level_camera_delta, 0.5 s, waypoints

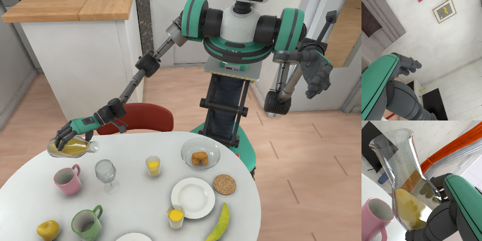R -408 677 545, -58 74 -35, -54 -67 -52, 71, tips 15 4 124, 21 89 125, 4 90 126, -12 87 122, -27 88 109. L 274 295 476, -89 -15 -43, -43 -5 90, 96, tips 15 12 123, 21 -106 124, 4 -106 125, -13 -107 122, -28 -104 102. Camera 1546, 0 70 71, 100 0 0

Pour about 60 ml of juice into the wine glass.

R501506498510505517485t499549489i499475497m501487498r501494500l500500499 L501499501500500500500
